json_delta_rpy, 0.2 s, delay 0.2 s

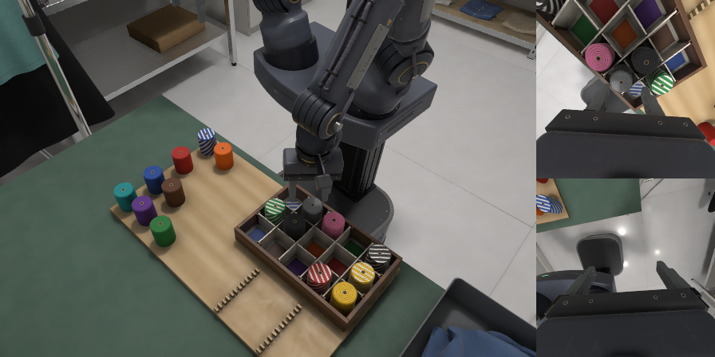R 281 -300 261, 0 0 -100, 0 -100 0, 110. L 391 260 100, 0 -1 -100, 76 -65 1, 57. Base. Camera 806 611 780, -43 -49 -76, -75 66 -1

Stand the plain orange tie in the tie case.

{"right": {"position": {"x": 0.1, "y": -0.4, "z": -0.2}}, "left": {"position": {"x": 5.4, "y": -46.6, "z": 0.6}}}
